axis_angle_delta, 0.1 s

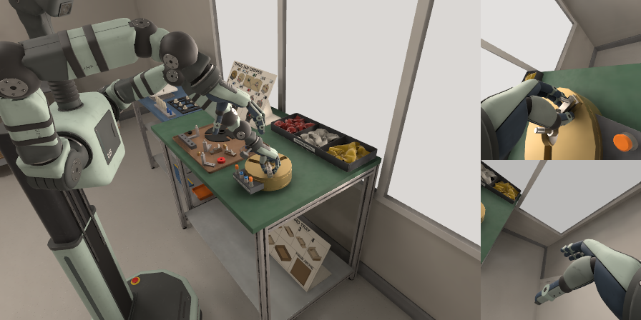R 525 -251 458, 0 0 -100, 100 0 0, 81, tips 13 -10 103, 18 89 104, 3 89 105, -11 90 102. L 639 99 86, 0 -1 -100, -100 4 0, 16, tips 13 -24 104, 20 -52 105, 5 -52 105, -8 -36 46. Base. Camera 515 -851 762, 1 84 -54, 100 -6 -7

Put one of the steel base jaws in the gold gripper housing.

right position: 0.0 0.0 0.0; rotation: -0.99 0.13 -0.04 0.1
left position: -0.1 0.0 -0.1; gripper: 1.5; thumb: 0.0 0.1 0.0; index: 0.0 -0.1 0.0; middle: 0.0 -0.1 0.0; ring: 0.0 0.0 0.0
base: 0.0 0.0 0.0
